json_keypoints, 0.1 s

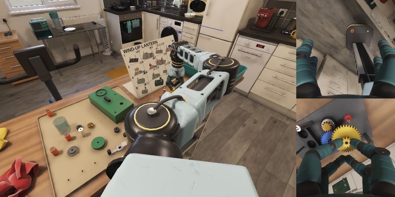R -9 -743 91, 0 0 -100, 100 4 0, 10, tips 19 -12 130, 19 15 131, -19 5 130, -19 -6 130. L 328 226 282, 0 0 -100, 0 -100 0, 112, tips 19 66 131, 19 -66 131, -19 -66 131, -19 66 131. Base. Head -83 41. Camera 61 -85 565, 9 -75 -66, -99 -12 0
{"right": {"points": [-9.3, -742.8, 211.4, -24.1, -744.0, 91.3, 6.2, -742.7, 91.4], "thumb": [18.9, -11.6, 130.3], "index": [18.6, 14.9, 130.5], "middle": [-18.6, 4.9, 130.1], "ring": [-18.6, -6.1, 130.2]}, "left": {"points": [328.0, 226.3, 401.7, 327.9, 160.5, 281.7, 327.8, 292.2, 281.7], "thumb": [18.6, 66.1, 131.0], "index": [18.6, -66.1, 131.0], "middle": [-18.6, -66.1, 131.0], "ring": [-18.6, 66.1, 131.0]}, "base": [0.0, 0.0, 0.000], "head": [-1.449, 0.718]}

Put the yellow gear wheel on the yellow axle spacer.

{"right": {"points": [-9.1, -742.8, 204.5, -18.7, -743.8, 84.5, 1.3, -743.0, 84.5], "thumb": [18.9, -2.6, 127.0], "index": [18.6, -1.1, 123.5], "middle": [-18.6, -8.6, 123.5], "ring": [-18.6, 7.9, 123.7]}, "left": {"points": [327.7, 226.4, 401.7, 327.8, 160.6, 281.7, 327.7, 292.3, 281.7]}, "base": [-0.2, -0.1, 0.000]}
